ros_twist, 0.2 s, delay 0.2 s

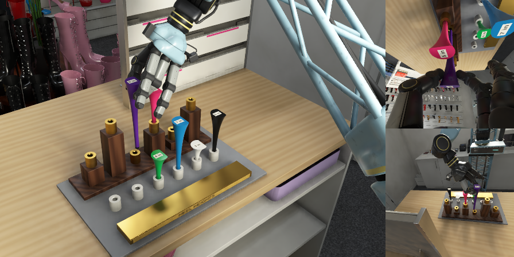R 855 8 248, 4 61 -79, -100 8 2, 25, tips 0 -25 175, 30 95 176, 0 24 178, -30 102 174. Camera 34 353 736, 70 -44 -57, -51 -86 3

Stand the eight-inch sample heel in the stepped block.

twist: {linear: {x: 0.000, y: 0.000, z: 0.000}, angular: {x: 0.00, y: 0.00, z: 0.00}}
gripper: {position: 0.012}
thumb: {thumb_x: 0.000, thumb_y: -0.005, thumb_z: 0.000}
index: {index_x: 0.000, index_y: 0.011, index_z: -0.005}
middle: {middle_x: 0.000, middle_y: 0.010, middle_z: 0.000}
ring: {ring_x: 0.000, ring_y: 0.005, ring_z: -0.005}
